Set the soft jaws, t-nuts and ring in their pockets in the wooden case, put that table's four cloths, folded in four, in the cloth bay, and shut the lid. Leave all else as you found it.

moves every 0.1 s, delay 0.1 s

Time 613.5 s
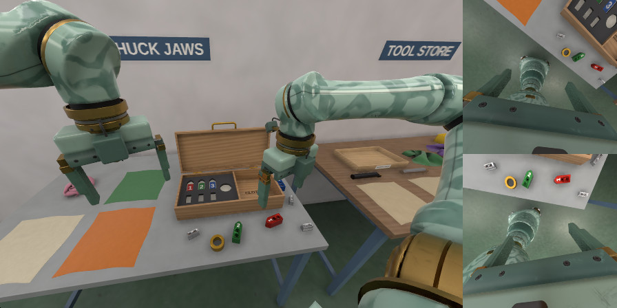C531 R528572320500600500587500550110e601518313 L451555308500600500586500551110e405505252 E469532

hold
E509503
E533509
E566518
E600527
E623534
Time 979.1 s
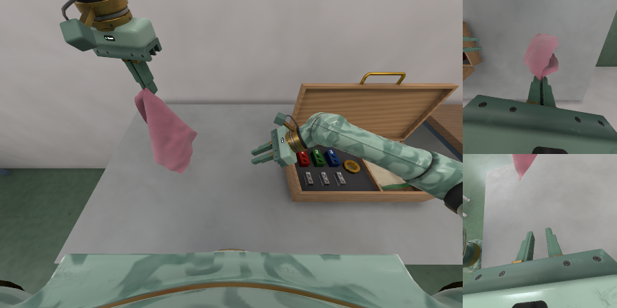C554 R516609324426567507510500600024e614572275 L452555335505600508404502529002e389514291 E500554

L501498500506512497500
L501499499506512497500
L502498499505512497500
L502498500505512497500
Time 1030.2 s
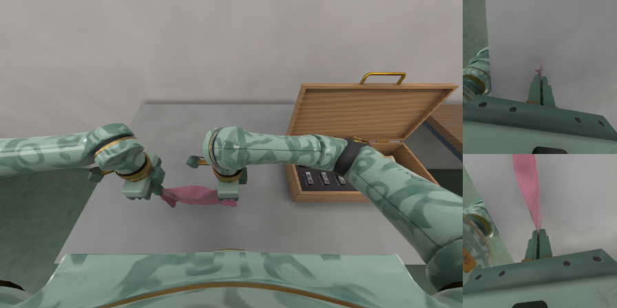C554 R496614297500600500501500600002e566576301 L443614297500600500501500600002e374553279 E500554

hold
hold
hold
hold
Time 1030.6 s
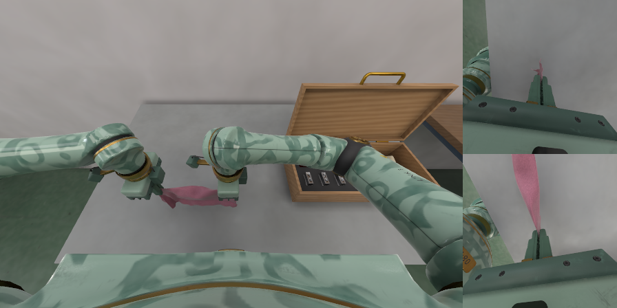C554 R496614297500600500501500600002e566576301 L443614297500600500501500600002e374553279 E500554

hold
hold
R500503502 L500503502
R500507505 L500507505
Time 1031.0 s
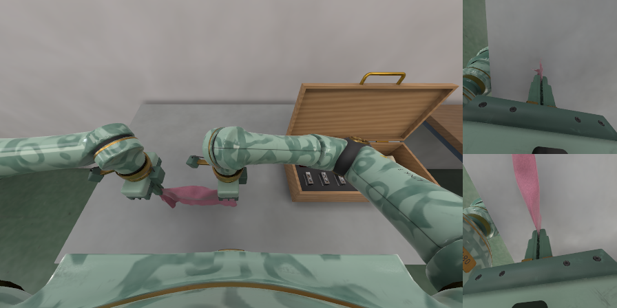C554 R496615297500600500501500600002e567576301 L443615298500600500501500600002e374553279 E500554

R500510508 L500510508
R500511511 L500511510
R500511514e499512493 L500511513
R500510516e499512493 L500511516
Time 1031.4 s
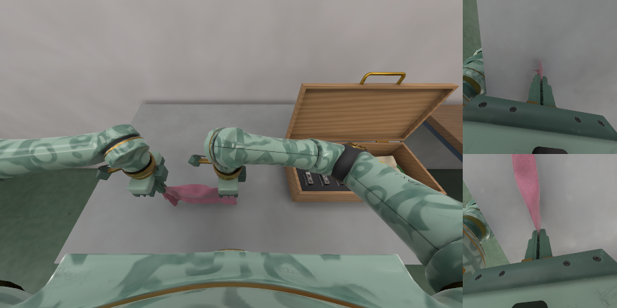C554 R496619301500600500501500600002e567580298 L443619302500600500501500600002e375555280 E500554

R500510518e498510494 L500510518
R500509520e498508494 L500509520
R500509521e497507495 L500509521
R500509521e496507495 L501509521
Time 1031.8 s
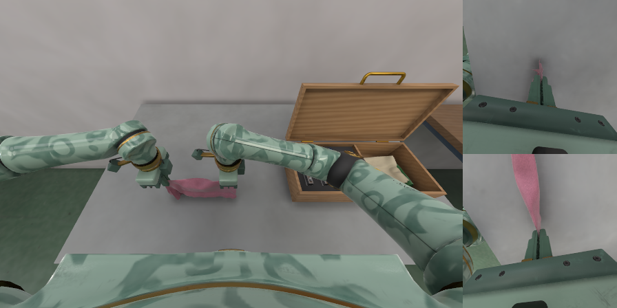C554 R496624310500600500501500600002e566584296 L443624310500600500501500600002e378557283 E500554

R500511521500500500500e494508495 L500511521500500500500
R500511521499500500500 L500512520499500500500
R500513521498500500500 L500513520498500500500
R500514520498500500500 L501513520498500500500
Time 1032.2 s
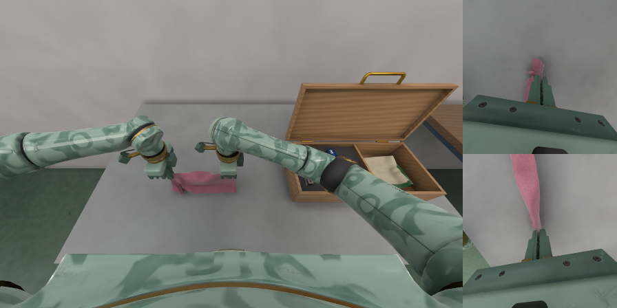C554 R496629319500600497501503600002e563587294 L444629319500600497501503600002e382559286 E500554

R500514520498500500500 L500514519497501500500
R499514519498500500500 L500515519497501500500
R500515518497500500500 L500516518497500500500
R500515517497500501500 L500515517497500500500
